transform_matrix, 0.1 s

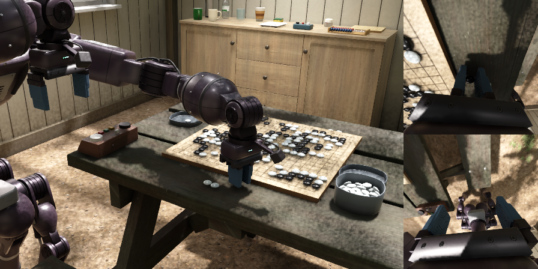R 650 -26 256, 0 0 -100, 0 -100 0, 94. L 941 242 25, -1 -1 -100, -33 -94 2, 20. Camera 1338 -559 512, -50 78 -38, 84 54 1
right matrix: 1.000 -0.001 0.000 0.650 -0.001 -1.000 0.000 -0.026 0.000 0.000 -1.000 0.256; gripper: 0.094
left matrix: 0.944 -0.331 -0.009 0.941 -0.331 -0.943 -0.014 0.242 -0.004 0.017 -1.000 0.025; gripper: 0.020

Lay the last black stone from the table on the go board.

right matrix: 1.000 -0.001 0.000 0.650 -0.001 -1.000 0.000 -0.026 0.000 0.000 -1.000 0.255
left matrix: 0.944 -0.331 -0.010 0.941 -0.331 -0.943 -0.015 0.242 -0.005 0.018 -1.000 0.036; gripper: 0.016
